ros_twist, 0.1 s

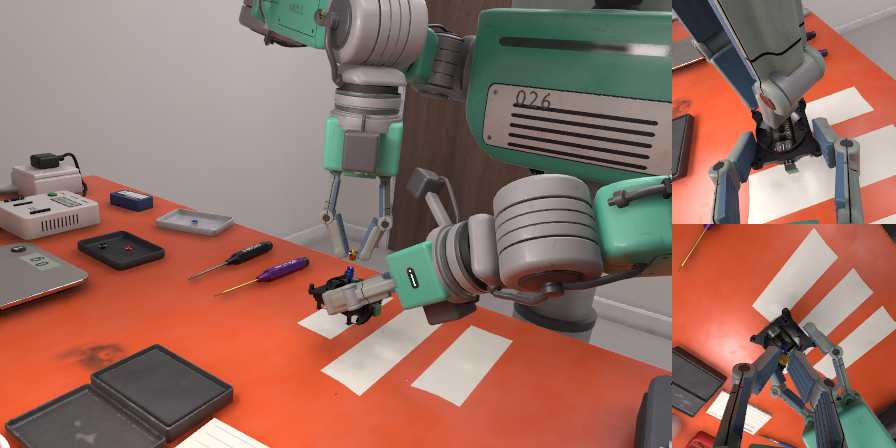R 541 -80 112, 0 0 -100, -54 84 0, 11. L 541 -69 62, -7 -83 -56, -99 10 -2, 58. Base. Camera 961 223 310, -75 -58 -32, -63 77 7

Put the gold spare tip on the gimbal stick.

right_twist: {linear: {x: 0.003, y: -0.005, z: -0.004}, angular: {x: 0.00, y: 0.00, z: 0.00}}
right_gripper: {position: 0.008}
left_twist: {linear: {x: 0.000, y: 0.000, z: 0.000}, angular: {x: 0.00, y: 0.00, z: 0.00}}
left_gripper: {position: 0.049}
cmd_vel: {linear: {x: 0.000, y: 0.000}, angular: {z: 0.00}}
